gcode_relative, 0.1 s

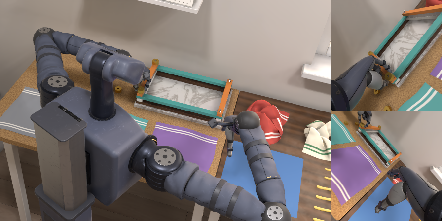R 406 -245 932, 0 0 -100, 74 67 0, 96, tips 15 -12 123, 21 106 124, 4 106 125, -13 107 122, -28 104 102. L 455 195 869, 0 0 -100, -100 -5 0, 2, tips 2 -36 123, 27 -61 125, 6 -44 70, -10 -42 62, -22 -40 56. Base. Camera -675 -733 2144, 59 42 -69, 63 -77 8

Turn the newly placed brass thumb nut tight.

T2 G91 G1 X0.0 Y0.0 Z0.0 A0.0 B0.0 C0.0 S3.1
T2 M100 (thumb) -2.9 2.1 -0.2
T2 M100 (index) 1.8 -2.1 0.1
